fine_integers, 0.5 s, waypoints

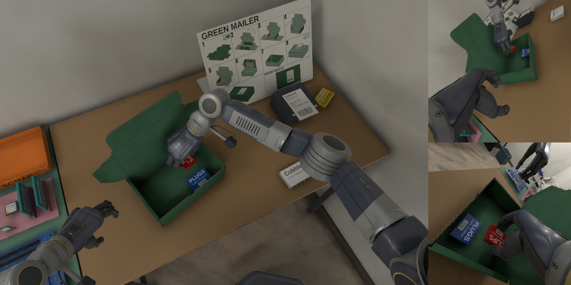R 634 -24 76, 15 1 -99, -12 99 0, 38, tips 15 19 124, 24 72 125, 6 72 125, -10 43 56, -22 42 51. L 555 253 137, 11 -16 -98, -56 81 -19, 53, tips 15 -13 124, 24 -81 125, 6 -81 125, -10 -40 66, -21 -39 60. Base. Camera 268 109 883, 39 -26 -88, -56 -83 -1
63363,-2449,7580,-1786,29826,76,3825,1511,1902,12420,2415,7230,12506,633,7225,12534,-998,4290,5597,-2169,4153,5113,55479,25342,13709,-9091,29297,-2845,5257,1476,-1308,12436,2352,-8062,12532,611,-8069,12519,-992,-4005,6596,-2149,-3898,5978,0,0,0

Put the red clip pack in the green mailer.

63349,-2718,1877,-1746,29757,115,2339,1716,4401,11739,2261,6038,12239,566,5900,12107,-1010,4318,5577,-2103,4068,5179,55458,25183,13752,-9084,29294,-2819,5285,1463,-1321,12436,2357,-8083,12535,608,-8057,12519,-993,-4001,6655,-2124,-3900,5991,-11,-1,1
